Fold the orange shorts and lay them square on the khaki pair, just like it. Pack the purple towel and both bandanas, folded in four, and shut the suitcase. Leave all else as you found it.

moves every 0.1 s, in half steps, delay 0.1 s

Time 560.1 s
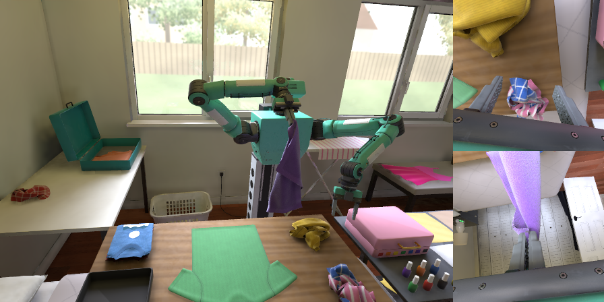C521 R570565496515557420598500518002e469544546 L639669483492595471597501475075e709577553

L463532436504470499500
L465530437504468499496
L465532437504468499500
L468530442504470499500
L479518465502482500500e451522473
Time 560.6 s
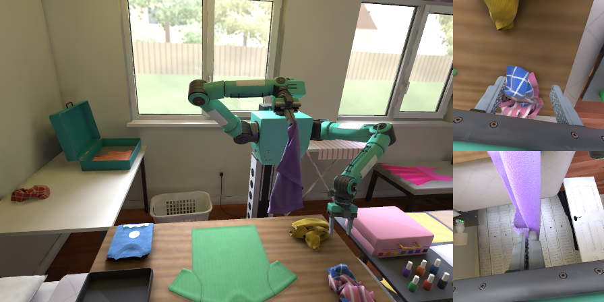C521 R570565496515558420598500518002e469544546 L630678466500597475600500504066e690585538

L492504488e478506489
L502496500498500500500e496500499
hold
hold
L502498502
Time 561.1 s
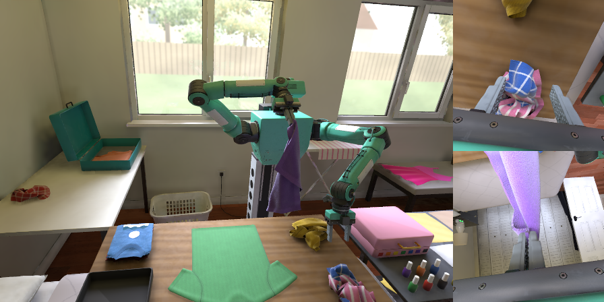C521 R569565496515557420598500518002e469544546 L627680461503597476599500512066e684587535

L500502500500500500493
L494522489508500502500
L488548473516500502492
L482564461520500502500
L480566459522500503493
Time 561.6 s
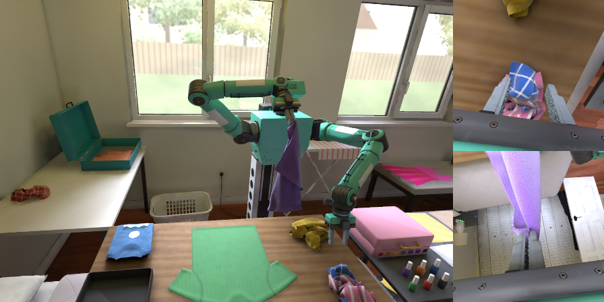C521 R570565496515557420598500518002e469544546 L626685458502598482599500512051e680594532

L482564459522500503500
L483562464520502502500
L488552479512502501500
L495538495
L502528500e476524499
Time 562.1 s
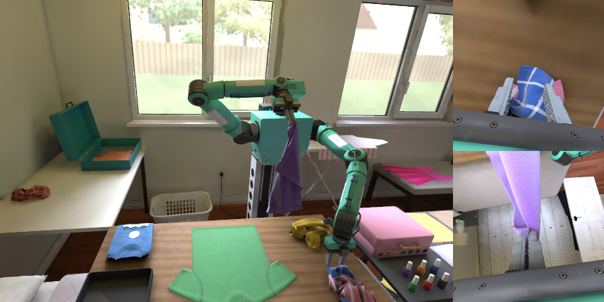C521 R569565495515558420598500518002e469544546 L621702448500600500599500511044e660616527

L503528503e480522500
L502530502e479526502
L502528502
L501518504
L501510504
